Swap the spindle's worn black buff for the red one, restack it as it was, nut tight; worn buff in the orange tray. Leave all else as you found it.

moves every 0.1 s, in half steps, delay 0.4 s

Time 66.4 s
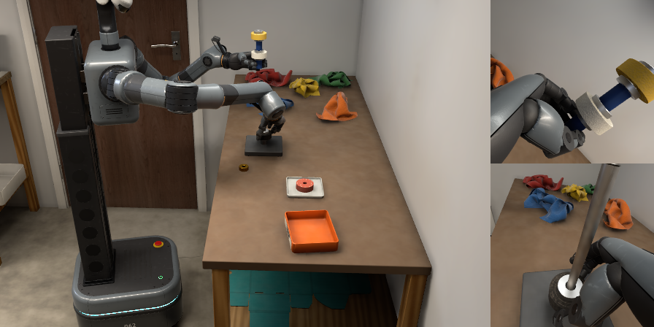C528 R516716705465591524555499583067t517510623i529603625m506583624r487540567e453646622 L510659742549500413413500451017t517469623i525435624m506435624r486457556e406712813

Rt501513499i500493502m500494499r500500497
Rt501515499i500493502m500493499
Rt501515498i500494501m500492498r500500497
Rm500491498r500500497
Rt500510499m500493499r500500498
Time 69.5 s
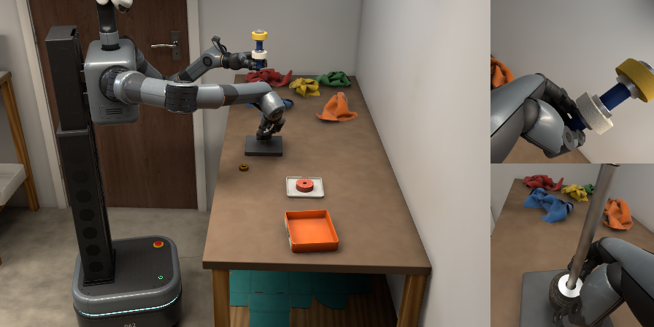C528 R516716705465591524555499583058t517511624i527587625m506582625r487540567e453646622 L510659742549500413413500451017t518469623i525435625m506435624r486457556e406712813

Rt500507500i500498500m500497500r500500499
Rt501514499i500496500m500494499r500500497 Lt503477491i499516494
Rt501517498i499493499m500492498
Rr500500497
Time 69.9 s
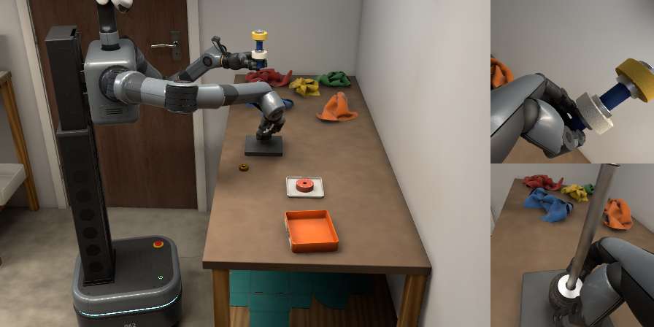C528 R516716705465591524555499583055t517510624i527581625m506582625r487540567e453646622 L510659742549500413413500451017t518469623i525435625m506435624r486457556e406712813

Rt501516498i499490499m500491499r500500497
Rr500500497
Rr500500497
Rr500500497
hold
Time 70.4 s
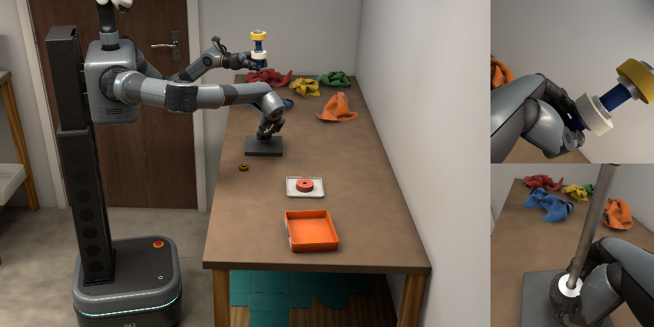C528 R516716705465591524555499583049t517514623i527580624m506580624r487540563e453646622 L510659742549500413413500451017t517469623i525436624m506435624r486457556e406712813

hold
R500486500r500501498
R500470500
R498450501e493476497
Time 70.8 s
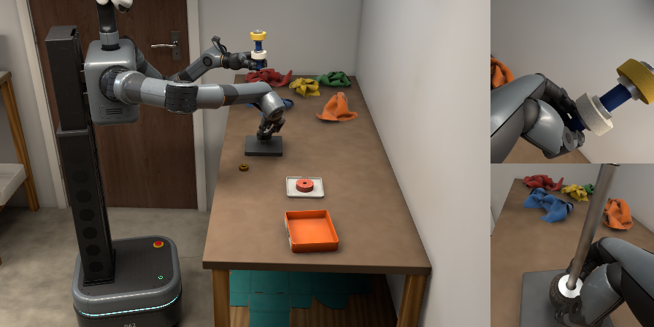C528 R516716705465591524555499583047t517515623i526578624m506578624r487540559e453646622 L510659742549500413413500451017t517469623i525436624m506435624r486457556e406712813

R498434501r500501499e492468498
R498424501
R497422499
R499420498
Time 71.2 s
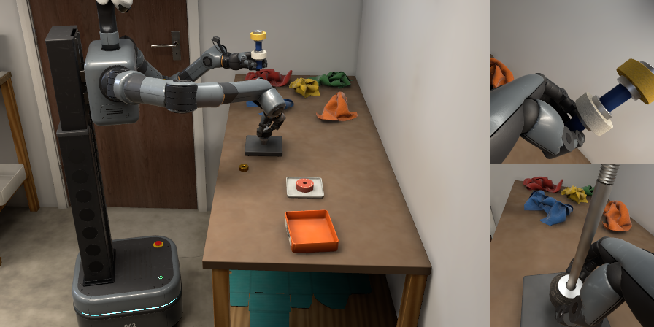C528 R516712705465590524555499583046t516515623i526578624m506577625r487541557e452645622 L510659742549500413413500451017t517469623i525436624m506435624r486457556e406712813

R499420498 Lt505476492
R497418499e495472503
R497424499
R498440501
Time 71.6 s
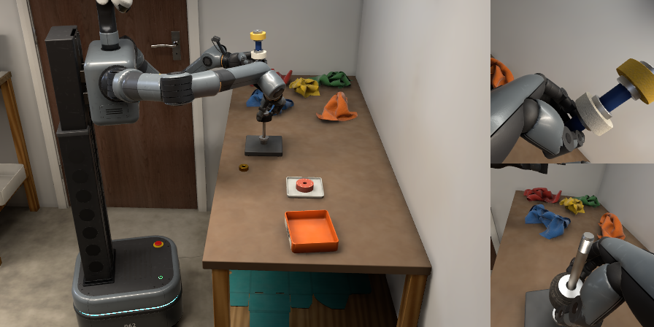C528 R516695706465591524555499583048t516515623i526579625m506579625r487542557e450639621 L510659742549500413413500451017t517469623i525436624m506435624r486457556e406712813

R497460499
R497478499
hold
R498498501
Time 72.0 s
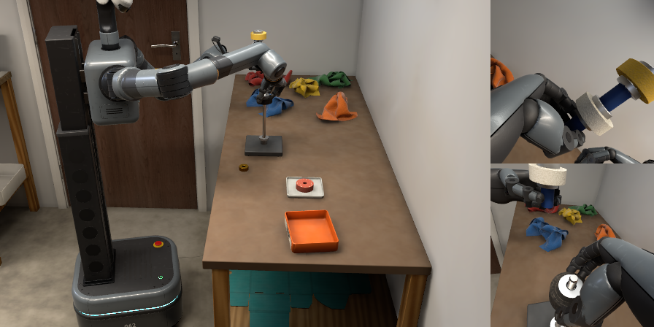C528 R516679705465591524556499583050t516514623i527580625m506580625r487542557e448633621 L510659742549500413413500451017t517469623i525436624m506435624r486457556e406712813

hold
hold
Rt503517498r500501500
R497490499
R497476499498500501500
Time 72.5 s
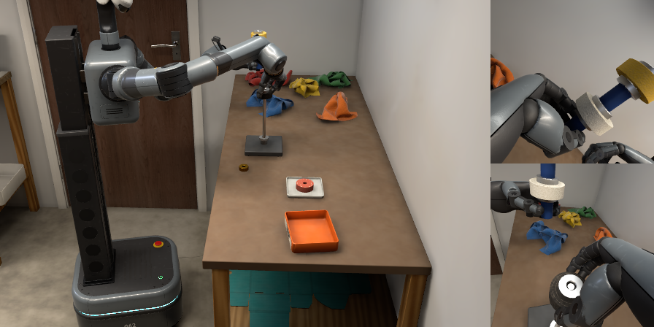C528 R516675705465591524555499583051t516513623i527580625m506580625r487542557e448632621 L510659742549500413413500451017t517469623i525436624m506435624r486457556e406712813

R497458499 L497498499
R497446499
R499444487
R504450467e493484500
R510462443500504500500e481488488
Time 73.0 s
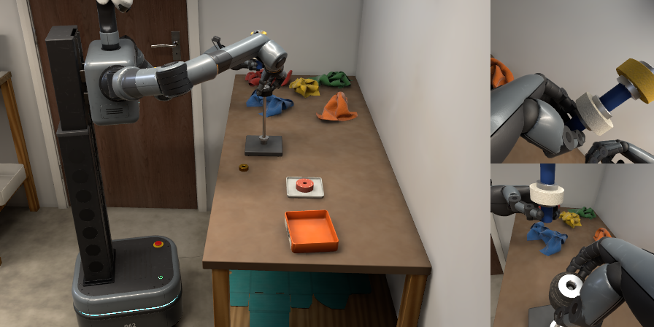C528 R516671705465591523556500583051t517513624i527580625m506580625r486543557e448632621 L510659742549500413413500451017t517469623i525436624m506435624r486457556e406712813

R515478416500514500500e469496472
R516492397500524500500e458502460
R517502388500532500500e448504456
R518512382500540500500e444504457
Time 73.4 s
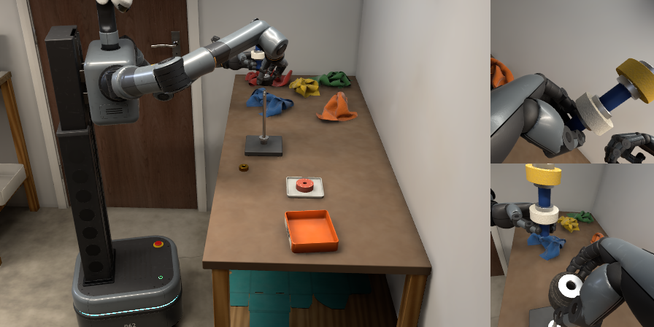C528 R517660701465591523556500583051t517513624i527580625m506580625r486543557e447629622 L510659742549500413413500451017t517469623i525436624m506435624r486457556e406712813

R519520384500544500500
R520526385500546500500
R519530388500548500500
R518532387500552500500
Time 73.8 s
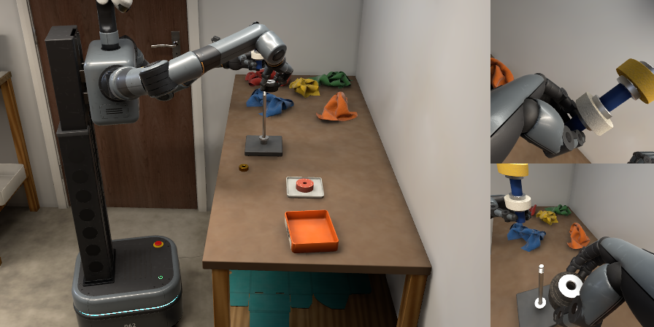C528 R521659678471591530572500570051t517513624i527580625m506580625r486543557e438629614 L510659742549500413413500451017t517469623i525436624m506435624r486457556e406712813

R519534388500552500500
R519536388500554500500
R520538393500554500500
R521542394498554501500
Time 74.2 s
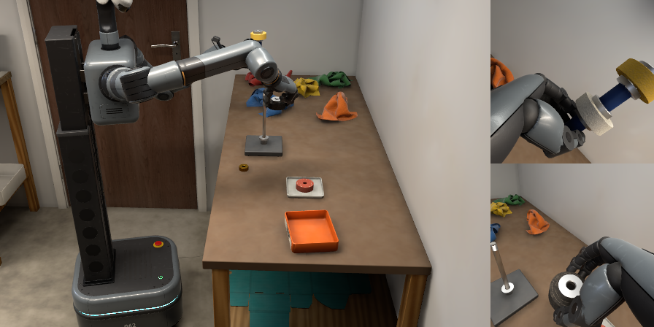C528 R526665653483591539592500539051t517513624i527580625m506580625r486543557e426630606 L510659742549500413413500451017t517469623i525436624m506435624r486457556e406712813

R521546394498556501500
R521546394500556500500
R522548396500556500500
R521550399499554498500
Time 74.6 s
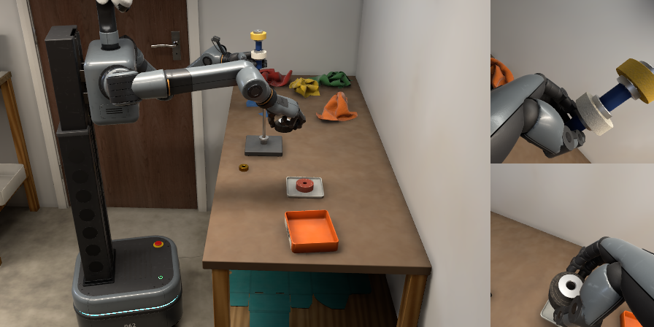C528 R530673628500590543600500499051t517513624i527580625m506580625r486543557e416631603 L510659742549500413413500451017t517469623i525436624m506435624r486457556e406712813

R522554401499554498500
R523556402500554500500
R524558404500552500500
R523562407497548499500
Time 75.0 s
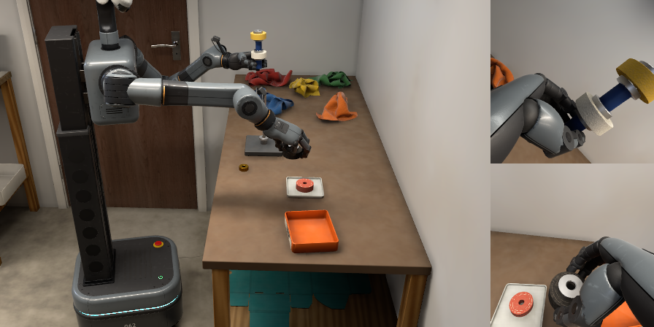C528 R535684604517591539591501458051t517513624i527580625m506580625r486543557e414632602 L510659742549500413413500451017t517469623i525436624m506435624r486457556e406712813

R525562413497542499500e550522514
R521558427500530500500
R520550444499518498500 Lt505476491i499516494m500507498
R511548461
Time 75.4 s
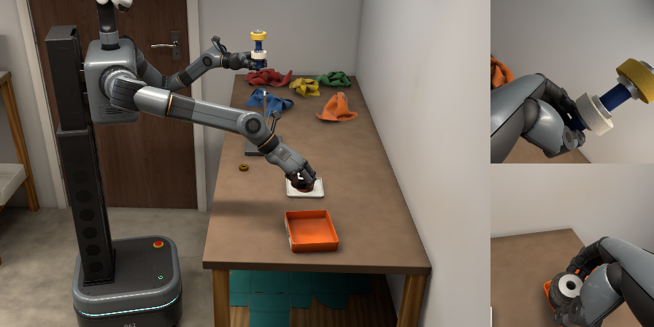C528 R540696582530591529567501426051t517513624i527580625m506580625r486543557e419636602 L510659742549500413413500451017t517469623i525436624m506435624r486457556e406712813

R507534480
R503522493
hold
R501500502500502500500
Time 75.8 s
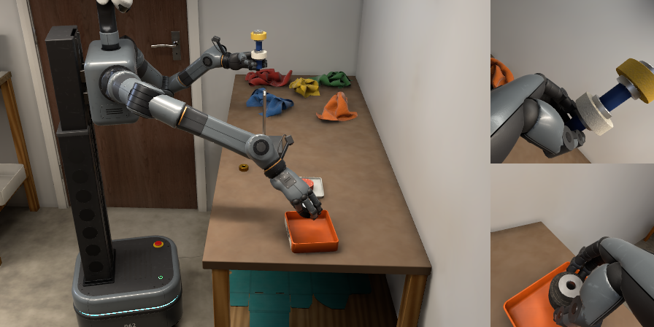C528 R544709567535591523552501415051t517513624i527580625m506580625r486543557e429641605 L510659742549500413413500451017t517469623i525436624m506435624r486457556e406712813

hold
hold
R502514499499500498500t500517498m500492498
R504532500
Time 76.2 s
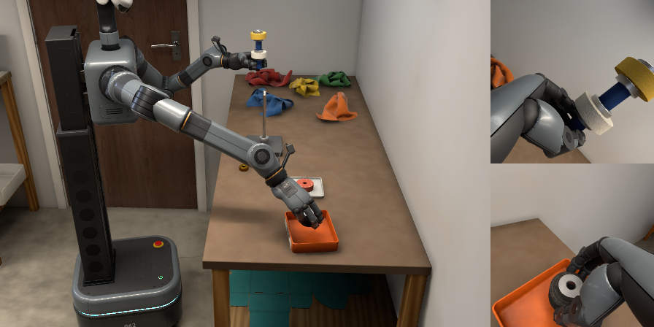C528 R545713565536591522552500414051t517513624i527580625m506580625r486543557e432644606 L510659742549500413413500451017t518469623i525436624m506435624r486457556e406712813

R503544501
R500544500
R499536498
R500526500
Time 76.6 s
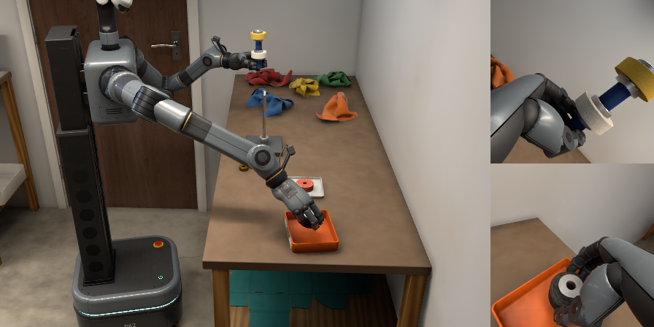C528 R545715565536591522551500414051t517513624i527580625m506580625r486543557e433644606 L510659742549500413413500451017t518469623i525436624m506435624r486457556e406712813

R498522501
R500518500
R499510498
R498506501t503517498
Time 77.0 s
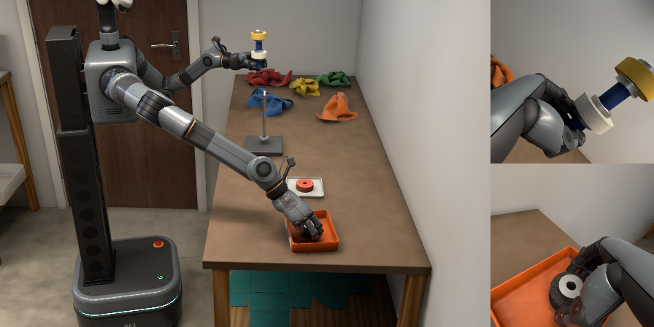C528 R546724565536591522551500414051t516513624i527580625m506580625r486543557e435649607 L510659742549500413413500451017t518469623i525436624m506435624r486457556e406712813

R498506501500500500500
hold
hold
R500506500501498502500t501513499i500494500m500494499
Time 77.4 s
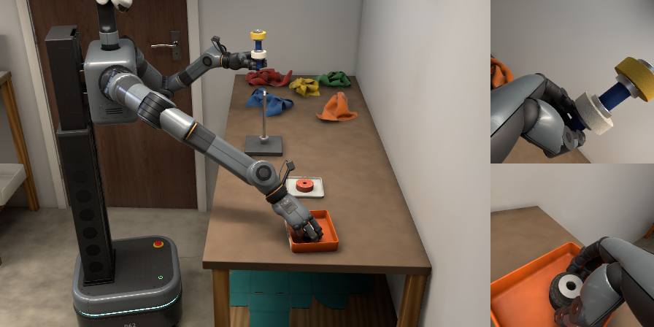C528 R546727565537591521551500414051t516512624i527580625m506580624r486543557e436650607 L510659742549500413413500451017t518469623i525436624m506435624r486457556e406712813

R500506500501496502500t500504500i500498500m500498500
R498504501501500502500t500499500i500501500m500501500
R498502501t500499500i500501500m500502500
R500492500501502502500t500499500i500502500m500503500
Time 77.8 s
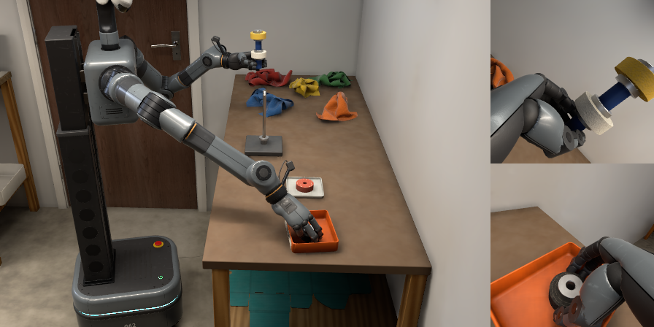C528 R546727565537590521552499414051t517512624i527580625m506579624r486543557e436650607 L510659742549500413413500451017t518469623i525436624m506435624r486457556e406712813

R500480500499502503500t500498500i500503500m500503500 Lt503476491m500507497
R501470502491500512500t500495500i501506500m500506501r500499502
R502464503485500525500t500493500i501508500m500508501r500499505
R505464504479500536500t500495500r500498506
